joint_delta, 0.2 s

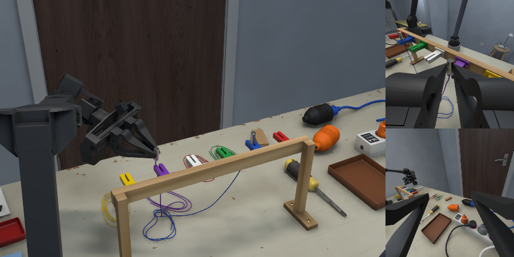R joints -70 -32 137 78 111 78, 268 -500 317, 72 69 -10, 68 -73 -10, 66. L joints 15 23 88 56 113 54, 346 230 200, -74 -58 -34, -62 78 -1, 9. Camera -404 472 739, 78 -34 -53, -39 -92 1

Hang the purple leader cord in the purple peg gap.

L504484524498491495497
